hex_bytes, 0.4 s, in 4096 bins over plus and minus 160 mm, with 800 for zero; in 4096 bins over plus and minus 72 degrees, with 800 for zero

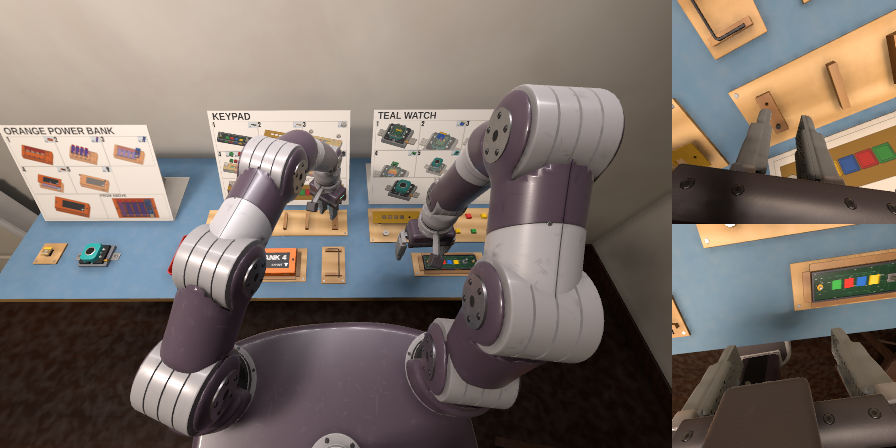R 210 657 339, 0 100 1, 100 0 6, 94. L -23 726 514, 0 100 0, -81 0 59, 28. Base. Camera 800, 0 84 54, 100 0 0

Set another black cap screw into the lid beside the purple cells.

80080480180080080000068E7F28FB8007FF46FB4A800800800
